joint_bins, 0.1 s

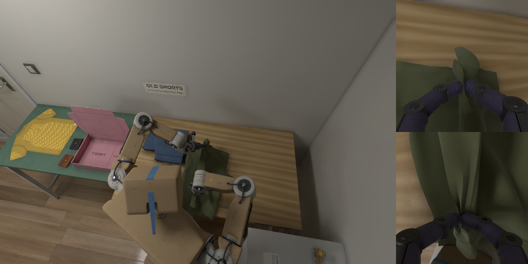R joints 99 -9 -99 109 -69 -9 -80, 273 53 907, 12 25 -96, 32 -92 -20, 0, tips 0 -10 144, 0 6 143. L joints 112 24 -126 110 -49 -33 -74, 531 194 953, 68 -6 -73, 29 -89 35, 0, tips 0 10 145, 0 -6 145. Torso joints 495. Base. Camera -75 -302 2144, 45 39 -80, 61 -79 -5

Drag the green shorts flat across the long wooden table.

125 124 125 123 130 126 126 0 128 128 128 128 128 128 117 139 134 129 134 122 119 0 128 128 128 128 128 128 128 128 128 128
